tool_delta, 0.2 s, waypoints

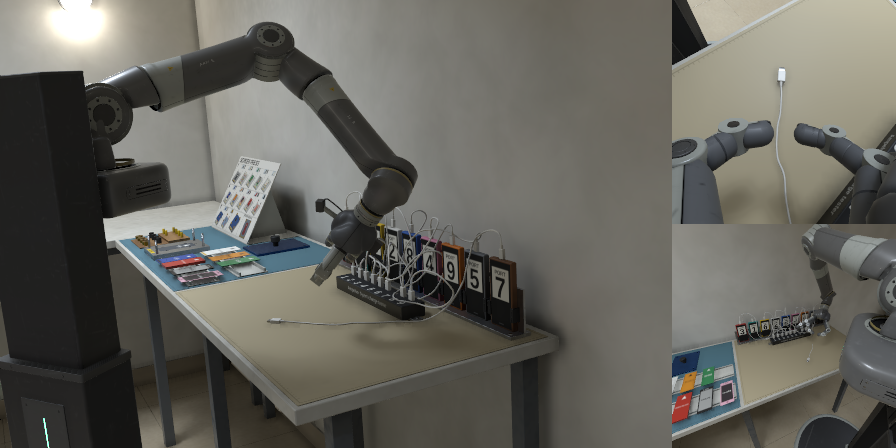R -63 418 1547, -59 75 30, 30 -14 94, 19, tips 0 -22 158, 30 124 157, 0 20 160, -30 123 159. Base. Camera 537, -1 19 98, 100 7 0

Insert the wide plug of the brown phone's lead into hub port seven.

R515498555499502501499t500500501i500500500m500500501r500502498 B500500500
